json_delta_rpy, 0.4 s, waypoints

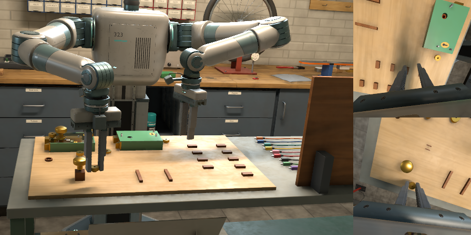R 767 -188 954, 0 0 -100, -20 98 0, 23. L 511 144 960, 0 0 -100, -93 -36 0, 36. Base. Camera 2021 -291 1481, -93 24 -28, 23 97 7

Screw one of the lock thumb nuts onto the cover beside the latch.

{"right": {"position": {"x": -134.0, "y": 52.8, "z": 52.7}, "rotation": {"roll": 0.2, "pitch": 0.0, "yaw": 27.4}, "grip": 0.10}, "left": {"position": {"x": 0.1, "y": -0.2, "z": -0.7}, "rotation": {"roll": 0.1, "pitch": -0.1, "yaw": 0.1}}, "base": {"forward": 0.1, "left": -0.1, "turn_left": 0.0}}
